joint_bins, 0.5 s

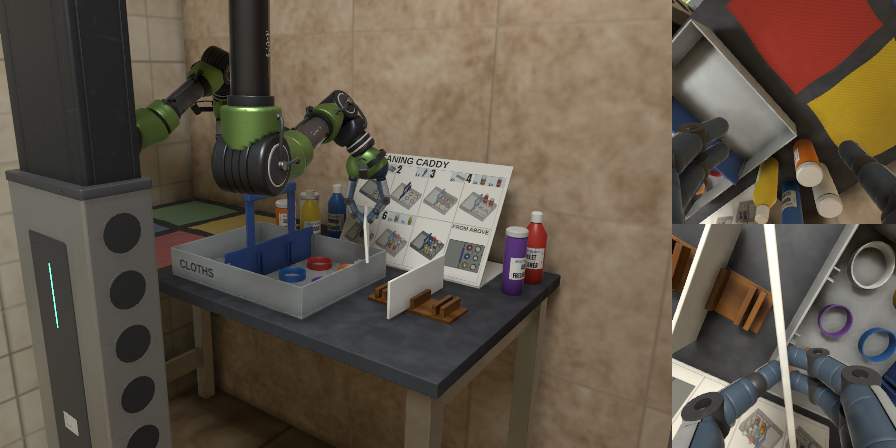R joints -16 -10 116 -38 -91 -114, 422 -192 175, 0 0 -100, -57 82 0, 0, tips 0 -8 144, 12 8 146, -12 8 146. L joints 0 -7 130 -27 -92 -144, 429 272 272, 0 0 -100, 70 71 0, 92, tips 0 55 145, 12 -54 146, -12 -54 146. Torso joints 816. Base. Camera -562 -895 489, 75 60 -26, 63 -78 0

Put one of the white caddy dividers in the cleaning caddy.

115 123 133 142 152 94 0 128 128 128 128 128 128 128 128 128 128 128 128 128 128 128 187 128 128 128 128 128 128 128 128 128 128 128 128 128
